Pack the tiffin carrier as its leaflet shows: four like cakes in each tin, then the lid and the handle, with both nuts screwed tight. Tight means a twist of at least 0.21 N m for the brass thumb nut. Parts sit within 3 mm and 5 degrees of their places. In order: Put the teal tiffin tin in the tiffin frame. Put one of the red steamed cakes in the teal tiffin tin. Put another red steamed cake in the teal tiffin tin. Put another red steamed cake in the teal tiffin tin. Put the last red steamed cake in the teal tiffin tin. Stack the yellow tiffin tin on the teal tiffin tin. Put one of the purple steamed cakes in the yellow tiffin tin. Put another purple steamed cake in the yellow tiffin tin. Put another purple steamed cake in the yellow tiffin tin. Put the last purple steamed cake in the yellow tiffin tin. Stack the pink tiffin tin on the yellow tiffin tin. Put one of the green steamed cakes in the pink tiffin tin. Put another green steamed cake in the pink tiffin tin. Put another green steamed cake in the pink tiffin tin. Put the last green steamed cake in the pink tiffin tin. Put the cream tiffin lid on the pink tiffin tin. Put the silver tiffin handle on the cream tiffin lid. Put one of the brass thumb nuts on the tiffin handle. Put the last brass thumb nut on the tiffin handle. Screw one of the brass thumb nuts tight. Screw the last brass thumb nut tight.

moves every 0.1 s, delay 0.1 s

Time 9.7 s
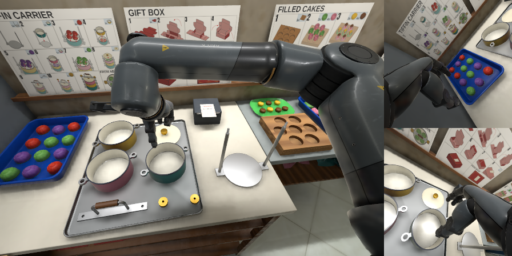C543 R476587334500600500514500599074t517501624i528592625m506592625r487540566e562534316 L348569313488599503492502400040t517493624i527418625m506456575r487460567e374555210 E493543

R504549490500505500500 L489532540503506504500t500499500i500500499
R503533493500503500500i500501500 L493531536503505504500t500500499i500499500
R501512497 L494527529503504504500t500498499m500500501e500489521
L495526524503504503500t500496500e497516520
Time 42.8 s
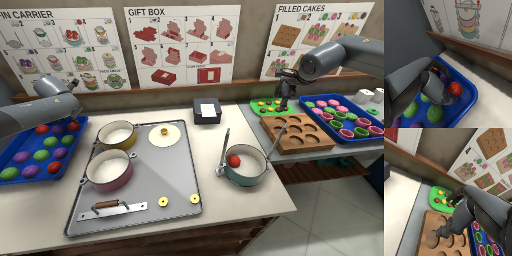C543 R585590384500600500522500598076t517500624i528593625m506593624r487540567e616532278 L367616380506598519599497483031t517486623i526421625m506456575r487460567e389549276 E493543

hold
hold
hold
L501500500500499500500
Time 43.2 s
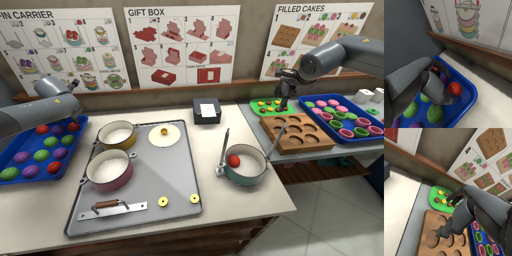C543 R585590384500600500522500598076t517500624i528593625m506593624r487540567e616532279 L367616380505598519599498483031t517486623i526421625m506456575r487460567e389549277 E493543

hold
L501499501500500500500
hold
L500500500
